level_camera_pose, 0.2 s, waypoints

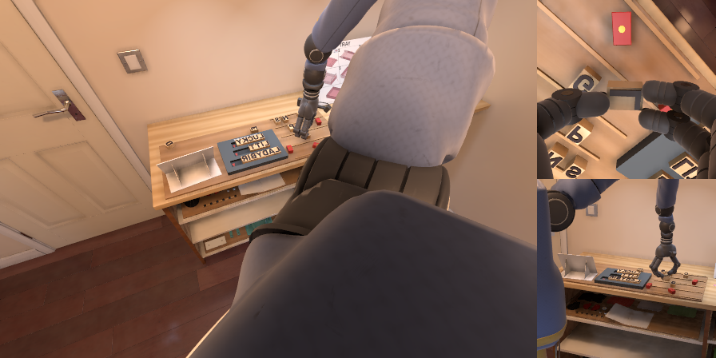R 161 626 769, 0 100 2, -48 1 -88, 28, tips 0 -28 158, 15 23 160, -15 23 161. Base. Head -59 51. Camera 709, 0 78 63, 100 0 0
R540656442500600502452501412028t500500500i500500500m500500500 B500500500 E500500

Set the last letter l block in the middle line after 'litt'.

R524656439500600501471501404013t500503499i500498499m500497499 E501500
